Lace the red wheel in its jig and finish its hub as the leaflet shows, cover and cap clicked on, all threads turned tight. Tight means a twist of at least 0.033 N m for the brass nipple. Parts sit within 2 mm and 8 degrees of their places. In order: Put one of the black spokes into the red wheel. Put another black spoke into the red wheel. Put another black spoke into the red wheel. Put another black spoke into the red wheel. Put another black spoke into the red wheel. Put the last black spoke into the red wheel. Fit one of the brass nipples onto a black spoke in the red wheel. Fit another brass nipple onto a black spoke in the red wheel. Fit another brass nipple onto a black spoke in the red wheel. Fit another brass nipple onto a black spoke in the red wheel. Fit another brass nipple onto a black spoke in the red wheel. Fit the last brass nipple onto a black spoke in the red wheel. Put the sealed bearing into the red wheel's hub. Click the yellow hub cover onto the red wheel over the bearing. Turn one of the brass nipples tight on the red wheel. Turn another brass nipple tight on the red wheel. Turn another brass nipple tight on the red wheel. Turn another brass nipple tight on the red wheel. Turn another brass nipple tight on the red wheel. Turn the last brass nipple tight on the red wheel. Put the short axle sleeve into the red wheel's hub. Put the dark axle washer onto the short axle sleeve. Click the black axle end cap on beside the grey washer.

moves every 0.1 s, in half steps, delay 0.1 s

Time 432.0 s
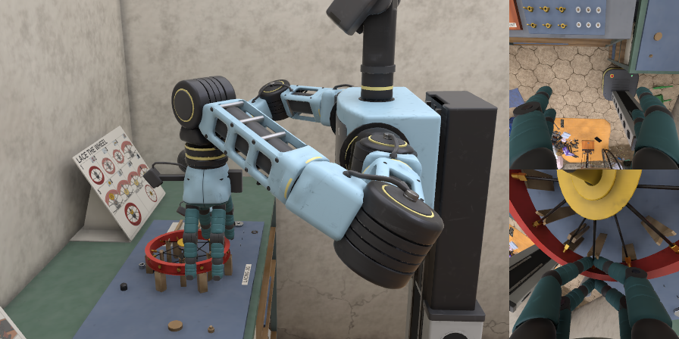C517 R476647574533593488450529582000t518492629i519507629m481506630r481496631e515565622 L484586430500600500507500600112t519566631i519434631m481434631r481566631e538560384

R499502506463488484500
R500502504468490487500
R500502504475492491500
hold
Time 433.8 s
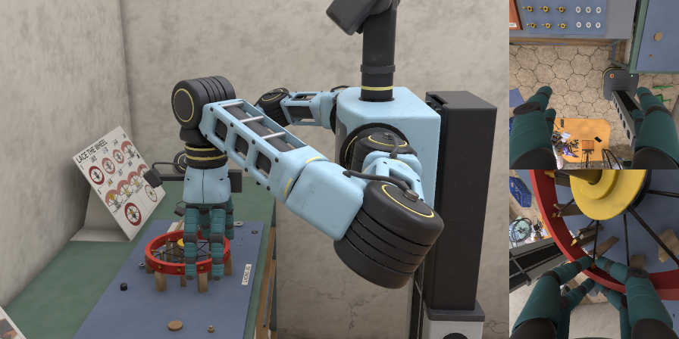C517 R476648575546582466448555565003t519490630i519509630m481508631r481494631e515571622 L484586430500600500507500600112t519566631i519434631m481434631r481566631e538560384

hold
Ri500498499
R503498499506502501500i500497499
R504496498517506506500t500502499e499484502
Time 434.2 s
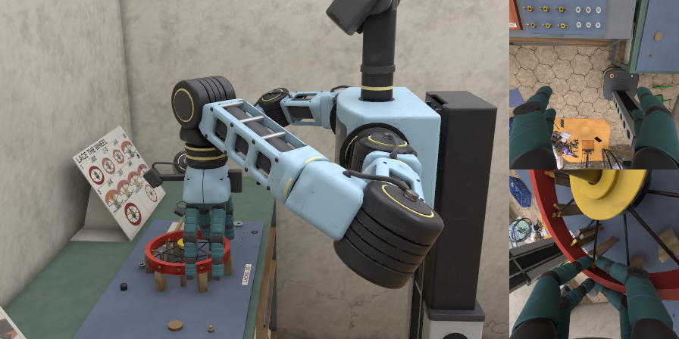C517 R476648575546582466448555565003t519490630i519509630m481508631r481494631e515571622 L484586430500600500507500600112t519566631i519434631m481434631r481566631e538560384

R507496497529508511500
R506496494534510514500i500497499
R506496494529510513500t500503499
R504496498518506509500i500497499
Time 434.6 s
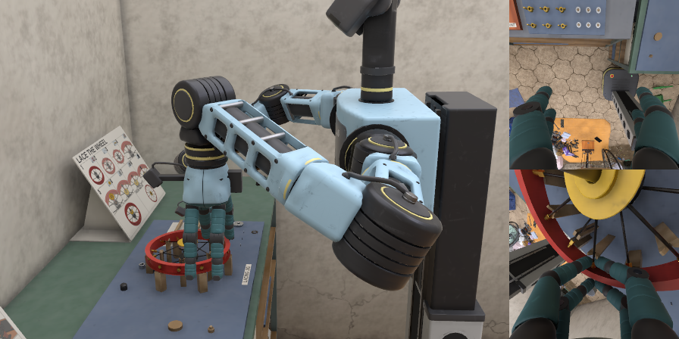C517 R476648574539590478449541576002t519490629i519508630m481508631r481493631e515567622 L484586430500600500507500600112t519566631i519434631m481434631r481566631e538561384

Ri500496499
R502498501
Rt500499501i500498500m500497499r500504499
Rt500506498i500489495m500486494r500515493
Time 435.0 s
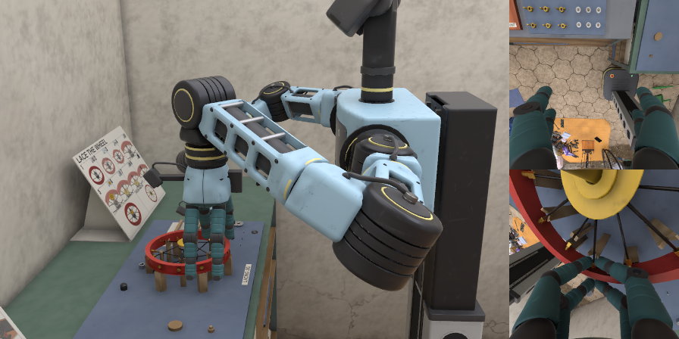C517 R477647574536592483449535579002t519490630i519508630m481508631r481494631e515566622 L484586430500600500507500600112t519566631i519434631m481434631r481566631e538561384

Rt500513494i500479489m500477487r500524486
Rt500516491i500476485m500473483r500526482
R502500501497500498500i500476485r500527482
R502500501490498496500t500515492r500526483
R501500503481494493500
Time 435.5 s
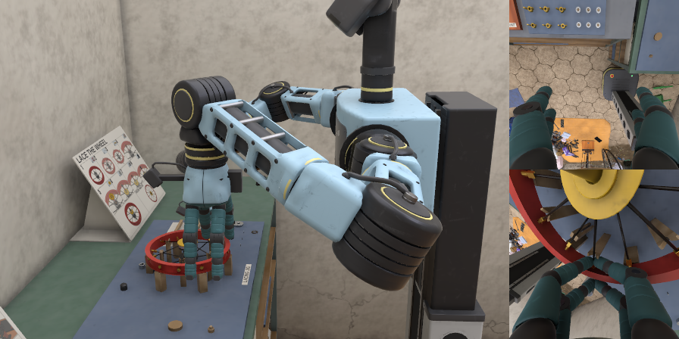C517 R477648574537591482449536578000t519492629i519507630m481506630r481496630e515566622 L484586430500600500507500600112t519566631i519434631m481434631r481566631e538561384

R500500504471490489500
R499502506466488486500
R499504506463488484500
R499504506465488485500
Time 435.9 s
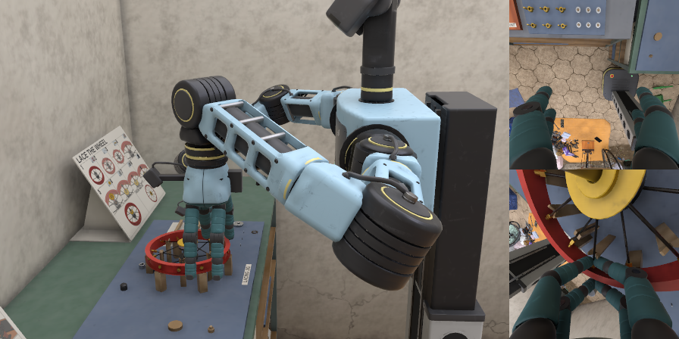C517 R476648575544584470448552568000t519492629i519507629m481506630r481496630e515570622 L484586430500600500507500600112t519566631i519434631m481434631r481566631e538561384

R500504504468490487500
R501502503476494492500
hold
hold
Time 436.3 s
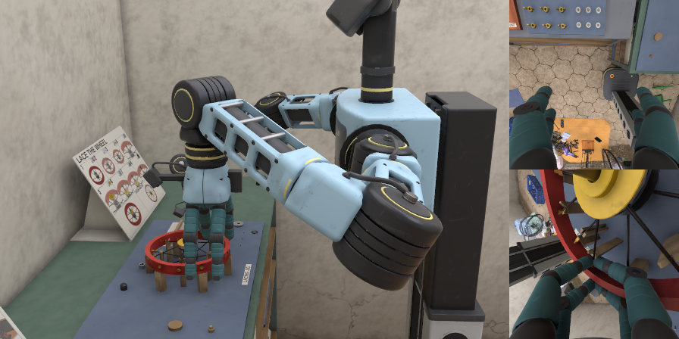C517 R476648575551575459449565556000t519491629i519506629m481506630r481496630e513573620 L484586430500600500507500600112t519566631i519434631m481434631r481566631e538561384

hold
Rt499514493i500480488m500476485r500524485
Rt499515493i500477486m500474483r500526483
R503500499t500507497i500484491m500478487r500522487
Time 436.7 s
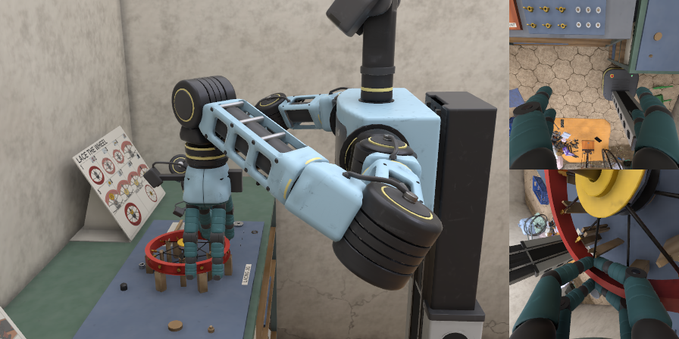C517 R476648576552574457449567554000t519495627i519504628m481506630r481496630e514574620 L484586430500600500507500600112t519566631i519434631m481434631r481566631e538561384

Rt500504499i500491497m500484492r500516492
Rt500500501i500498500m500490496r500510496
Rt500499501i500501501m500493497r500507497
R503498499500500500500
Rr500508496
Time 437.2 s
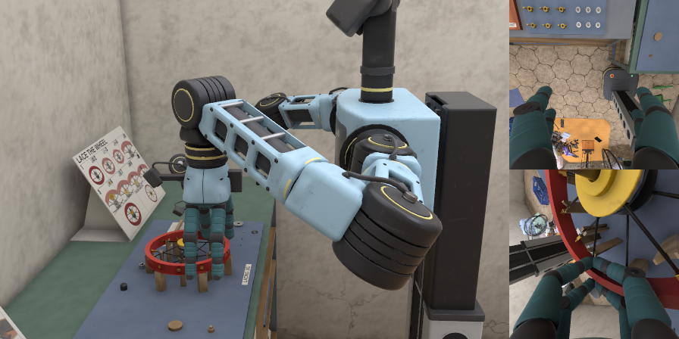C517 R476648576551574457449567554000t519494629i519505629m481507631r481495631e514574620 L484586430500600500507500600112t519566631i519434631m481434631r481566631e538561384

Rt500501500i500498499m500491496r500509496
Rt500500499m500492496r500508496
Ri500499499
Rt500499500
hold
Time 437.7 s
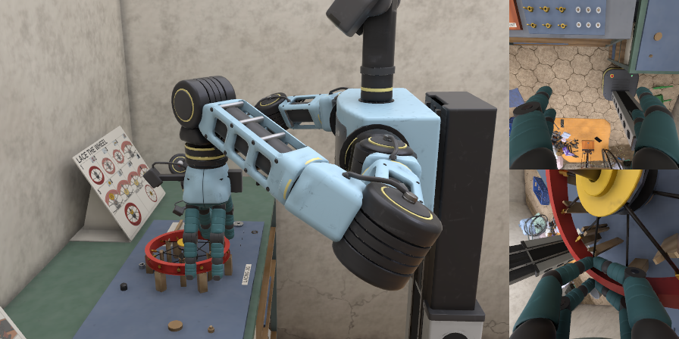C517 R476648576551574457449567554000t519493628i519505629m481507631r481495631e514574620 L484586430500600500507500600112t519566631i519434631m481434631r481566631e538561384

Ri500501500m500493497r500507496
Rt500499500
Rt500498500i500501500m500496498r500504498
Ri500502500m500501500r500499500
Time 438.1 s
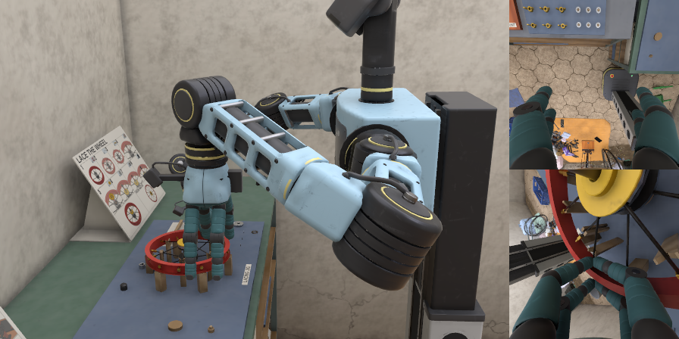C517 R476648576552574457449567554000t519493629i519505629m481507631r481495631e514574620 L484586430500600500507500600112t519566631i519434631m481434631r481566631e538561384

Ri500503500m500503500r500497500
R502498501t500501500i500502500
Rr500499500
Rt500500501i500501501m500503500r500495500
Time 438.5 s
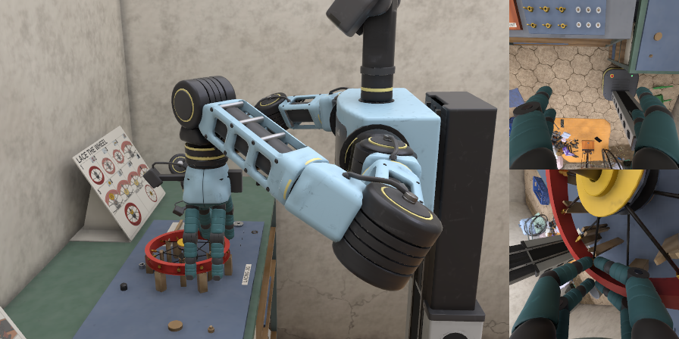C517 R476648576552574457449567554000t519492629i519508628m481510631r481492631e514574620 L484586430500600500507500600112t519566631i519434631m481434631r481566631e538561384

Rt500498501i500502501
Rt500498502i500503502
Rt500498501r500499500
Rm500500501
Ri500501501m500499500
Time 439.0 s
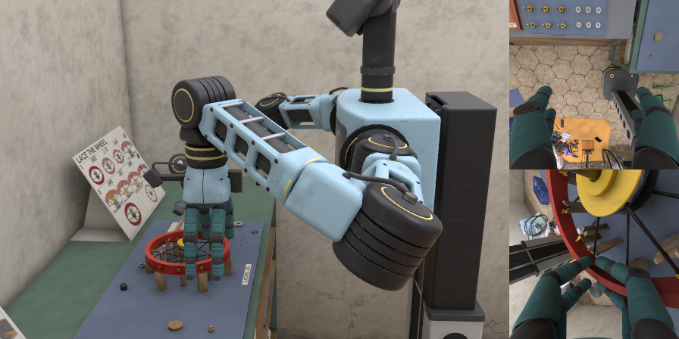C517 R476647576552574457449567554006t518489631i519511631m481511631r481489631e514574620 L484586430500600500507500600112t519566631i519434631m481434631r481566631e538561384

Rr500501500
Rt500500501
Rt500498500i500502500m500502500r500498500
Rt500498500m500502500
Rt500498500
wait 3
R503500499
R501500494506502501500
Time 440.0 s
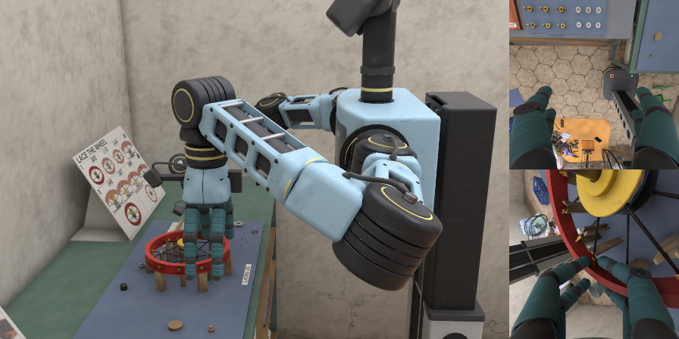C517 R476647576552574457449567554010t519487631i519513631m481513631r481487631e514574620 L484586430500600500507500600112t519566631i519434631m481434631r481566631e538561384

R500502488516502505500t500498500i500502500m500501500r500499500
R500496488529506511500
R504490490540510515500t500499500i500501500
R505488492547516520500
